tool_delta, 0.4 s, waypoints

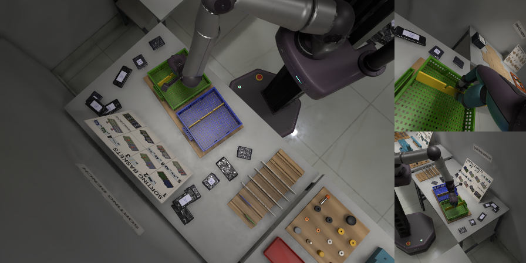R -94 1104 461, 0 100 9, -52 -8 85, 0, tips 15 40 124, 24 51 125, 7 54 125, -10 43 56, -22 42 51. Base. Camera 1972, 0 99 16, 100 0 0

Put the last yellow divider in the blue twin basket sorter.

R500499502500497503501t504519492i497488495m499491496r500500500l501500501 B500499500
